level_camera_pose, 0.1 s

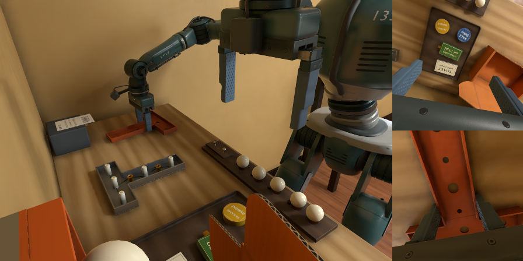R -209 437 866, 0 100 0, -59 0 81, 56. L 81 144 336, 0 100 0, 63 0 -78, 110. Base. Camera 452, -2 48 88, 100 4 0
R448609467500600500441500581056 L520536334500600500563500422110 B500500500

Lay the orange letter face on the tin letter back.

R448605466500600499439500580046
